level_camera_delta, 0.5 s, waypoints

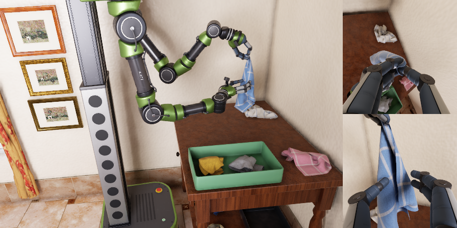R 373 476 1330, 88 -21 42, 43 0 -90, 46, tips 0 -32 146, 12 31 147, -12 31 147. L 381 339 1361, 55 81 21, 80 -44 -40, 0, tips 0 3 144, 12 -3 147, -12 0 145. Base. Camera 1542, -2 43 90, 100 5 0

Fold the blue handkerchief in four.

R530503499500500500501t500500500i500500500m500500500 L500500500500500500500t500471480i500526484m500522486 B500500500
